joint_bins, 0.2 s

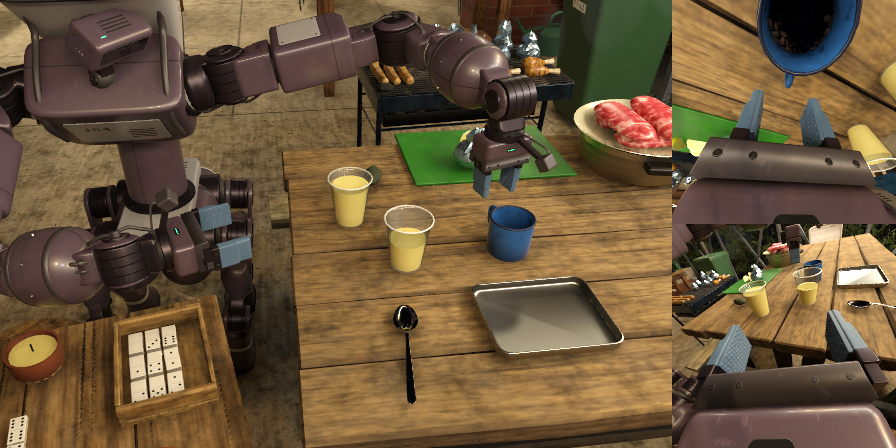R joints 111 24 -51 79 -48 43 -67, 697 260 125, -34 94 0, 94 34 0, 94. L joints -42 94 82 75 103 -89 -1, 573 739 103, -1 -1 -100, 27 -96 1, 48. Torso joints 25. Camera 1495 348 684, -82 8 -57, 11 99 -1

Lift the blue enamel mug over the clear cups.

128 128 128 128 128 128 128 255 128 128 128 128 128 128 128 130 128
